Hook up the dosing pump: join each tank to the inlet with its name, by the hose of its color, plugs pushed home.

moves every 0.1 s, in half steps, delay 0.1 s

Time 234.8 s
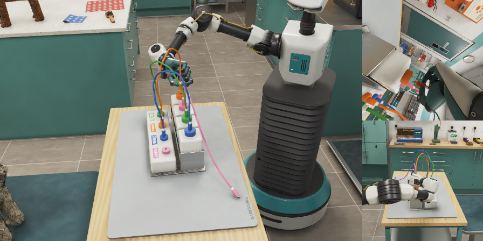C535 R496673560495521402600500495001t518535606i519558607m507544563r490542556l478542551e523641667

R507506502511500498500
R506506500509500498500
R504508502
R504508502501500499500
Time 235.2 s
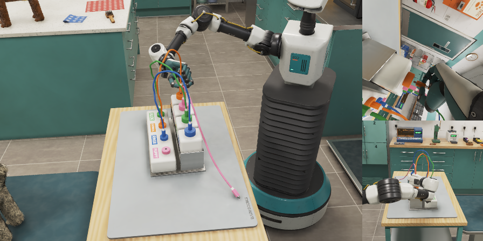C535 R497675560495528404600498495001t518535606i519558607m507544563r490542556l478542551e523640666

R503506503
R504506502
hold
hold
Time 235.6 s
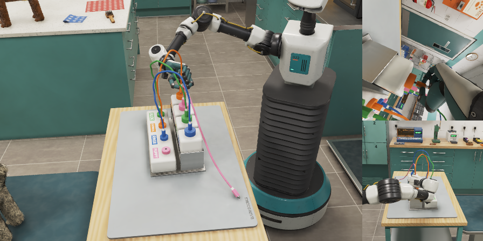C535 R497676560495528404600498495001t516535606i519558608m507544563r490542556l478542551e522640666

hold
hold
hold
R500506500
R500508500
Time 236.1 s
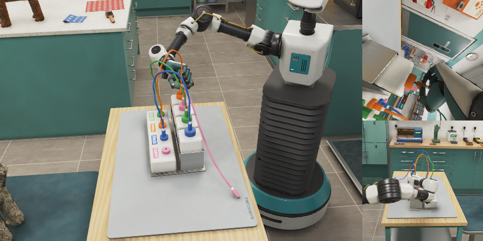C535 R497676560495528404600497494001t516535606i519558608m507544563r490542556l478542551e522640665

R500510500
R499512501
R499512501
R497514500
